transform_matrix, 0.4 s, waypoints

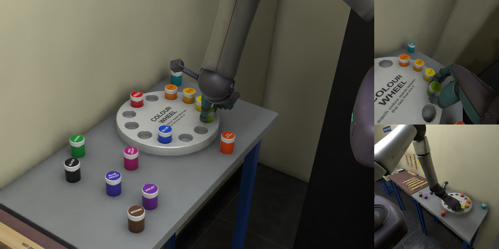R 498 -139 911, 25 -16 -95, -8 -99 15, 31, tips 15 23 124, 23 69 125, 6 69 125, -10 43 56, -22 42 51. Camera 165 907 1612, 29 -78 -56, -92 -38 5
matrix: 0.965 -0.076 0.251 0.498 -0.036 -0.986 -0.160 -0.139 0.260 0.145 -0.955 0.911; gripper: 0.031; thumb: 0.015 0.023 0.124; index: 0.023 0.069 0.125; middle: 0.006 0.069 0.125; ring: -0.010 0.043 0.056; little: -0.022 0.042 0.051

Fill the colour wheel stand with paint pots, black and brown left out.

matrix: 0.962 0.046 0.269 0.477 0.085 -0.987 -0.136 -0.118 0.259 0.154 -0.953 0.938; gripper: 0.040; thumb: 0.015 0.018 0.124; index: 0.024 0.076 0.125; middle: 0.006 0.076 0.125; ring: -0.010 0.042 0.060; little: -0.021 0.040 0.054
